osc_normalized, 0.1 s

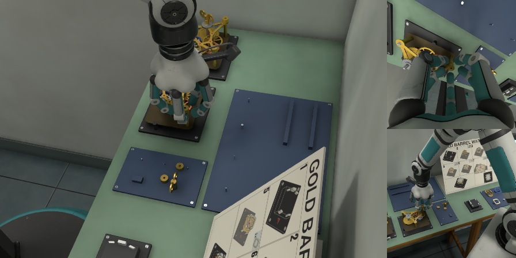R 532 -55 76, 0 0 -100, -86 -50 0, 29, tips 0 -23 145, 22 -6 146, 15 16 146, -15 16 146, -21 -7 145. Base. Camera 422 -608 711, 14 61 -78, 95 -30 -6

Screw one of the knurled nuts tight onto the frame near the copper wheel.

[0.001, 0.005, 0.005, 0.000, 0.001, 0.265, 0.58, 0.000, 0.000, 0.000, 0.000, 0.000, 0.000, -0.001, 0.008, 0.002, -0.002, 0.006, -0.002, 0.000, 0.000, 0.000, 0.000, 0.000, 0.000]
